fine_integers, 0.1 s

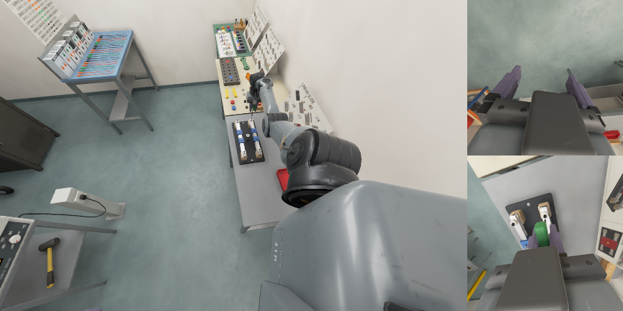R 220 -842 1023, 0 0 -100, -96 -29 0, 20. L 579 275 1051, 0 0 -100, 0 -100 0, 94. Base. Head -77 60. Camera 175 -65 1754, 11 -49 -87, -98 -22 0
22014,-84230,102283,-25240,18688,-57,1972,57904,27506,105126,-31415,1,-3,9400,0,0,0,-13501,10504

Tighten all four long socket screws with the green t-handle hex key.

22036,-84329,101934,-24994,19017,-57,1091,57905,27499,105127,-31416,1,-3,9400,-7,20,0,-13486,10506
